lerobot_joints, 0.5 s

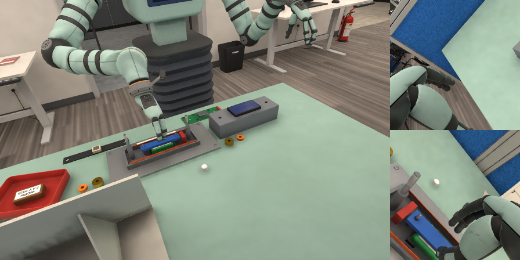R joints 33 47 -43 102 49 -79 73, 501 -225 919, 0 -2 -100, 100 3 0, 32, tips 13 17 104, 18 63 105, 4 62 105. L joints 17 17 18 128 75 -140 54, 413 329 1054, 0 0 -100, -100 0 0, 81, tips 13 10 103, 18 -89 104, 3 -90 105. Torso joints 358. Base. Camera 1010 -301 1293, -75 27 -60, 40 91 -9
{"right_j1.pos": 32.6, "right_j2.pos": 46.6, "right_j3.pos": -42.9, "right_j4.pos": 101.5, "right_j5.pos": 49.1, "right_j6.pos": -78.9, "right_j7.pos": 72.5, "right_grip.pos": 40, "right_thumb_x.pos": 12.6, "right_thumb_y.pos": 17.4, "right_thumb_z.pos": 104.0, "right_index_x.pos": 18.1, "right_index_y.pos": 62.9, "right_index_z.pos": 104.7, "right_middle_x.pos": 3.8, "right_middle_y.pos": 61.8, "right_middle_z.pos": 104.9, "left_j1.pos": 17.0, "left_j2.pos": 17.1, "left_j3.pos": 18.3, "left_j4.pos": 127.7, "left_j5.pos": 74.5, "left_j6.pos": -139.7, "left_j7.pos": 53.7, "left_grip.pos": 100, "left_thumb_x.pos": 12.7, "left_thumb_y.pos": 10.3, "left_thumb_z.pos": 103.3, "left_index_x.pos": 17.8, "left_index_y.pos": -89.0, "left_index_z.pos": 104.3, "left_middle_x.pos": 3.4, "left_middle_y.pos": -89.5, "left_middle_z.pos": 105.2, "t1.pos": 358.2, "forward.pos": 0.0, "left.pos": 0.0, "turn_left.pos": 0.0}

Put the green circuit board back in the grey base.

{"right_j1.pos": 32.9, "right_j2.pos": 46.8, "right_j3.pos": -42.7, "right_j4.pos": 101.7, "right_j5.pos": 49.7, "right_j6.pos": -79.3, "right_j7.pos": 72.5, "right_grip.pos": 47, "right_thumb_x.pos": 12.6, "right_thumb_y.pos": 10.4, "right_thumb_z.pos": 106.0, "right_index_x.pos": 17.1, "right_index_y.pos": 69.9, "right_index_z.pos": 106.7, "right_middle_x.pos": 3.8, "right_middle_y.pos": 54.8, "right_middle_z.pos": 101.9, "left_j1.pos": 17.0, "left_j2.pos": 17.1, "left_j3.pos": 18.3, "left_j4.pos": 127.7, "left_j5.pos": 74.5, "left_j6.pos": -139.7, "left_j7.pos": 53.7, "left_grip.pos": 100, "left_thumb_x.pos": 12.7, "left_thumb_y.pos": 10.3, "left_thumb_z.pos": 103.3, "left_index_x.pos": 17.8, "left_index_y.pos": -89.0, "left_index_z.pos": 104.3, "left_middle_x.pos": 3.4, "left_middle_y.pos": -89.5, "left_middle_z.pos": 105.2, "t1.pos": 358.2, "forward.pos": 0.1, "left.pos": 0.0, "turn_left.pos": 0.0}
